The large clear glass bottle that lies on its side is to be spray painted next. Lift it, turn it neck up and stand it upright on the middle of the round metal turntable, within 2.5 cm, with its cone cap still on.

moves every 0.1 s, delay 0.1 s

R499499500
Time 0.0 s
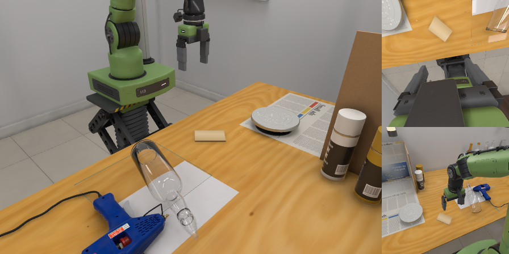C530 R501573473500600500432500427094e454479500

R496502496
R493508489
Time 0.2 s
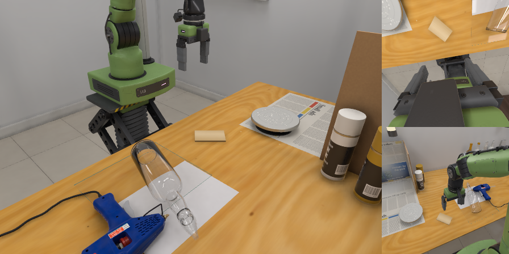C530 R500574472500600500432500427094e454479500

R489514480500501500500
R486518473500502500500
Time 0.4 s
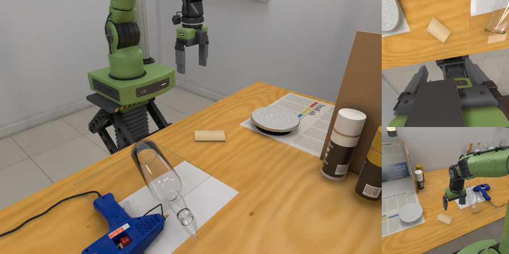C530 R499577468500600500431500427094e455480497

R484521468500503500500
R482524464500505500500
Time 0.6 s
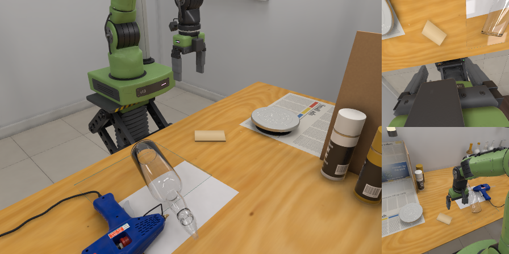C530 R495582462499600500430500429094e456481493

R481526462500506499500
R481526461499506499500
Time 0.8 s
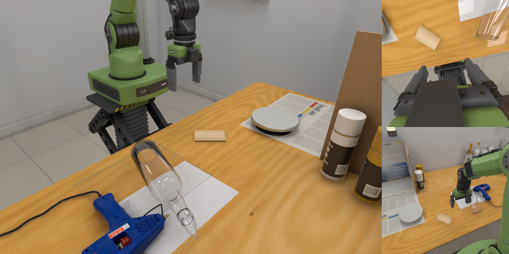C530 R491589451500600501426500433094e458484486

R481524461499506500500
R480524461499506500500
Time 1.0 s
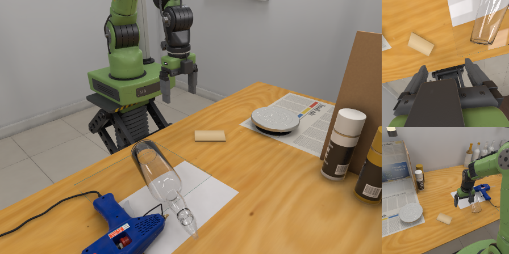C530 R487594443500600500423500436094e459488480

R480524460500507500500
R480523460500508500500
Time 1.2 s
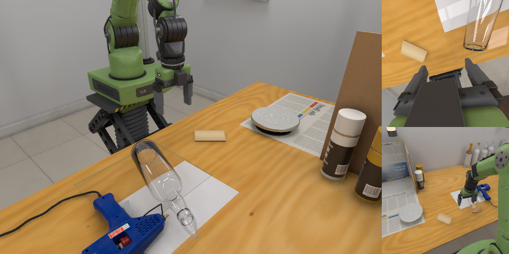C530 R484599436500600501420500439094e459492473

R480522460499508500500
R481521460499508499500
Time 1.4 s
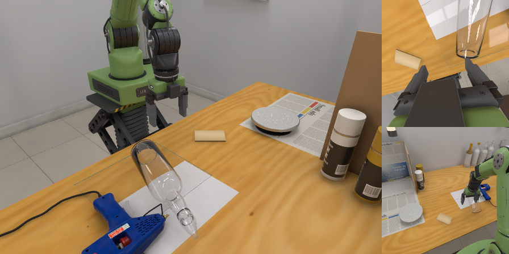C530 R480604427499600501417500444094e459497466

R481519462499508499500
R482516464499507500500
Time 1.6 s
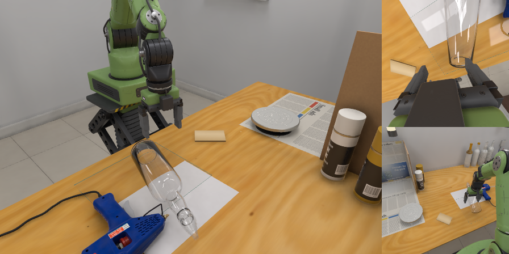C530 R476608419500600501414500449094e457503460

R485512470499505500500
R488508477500503500500
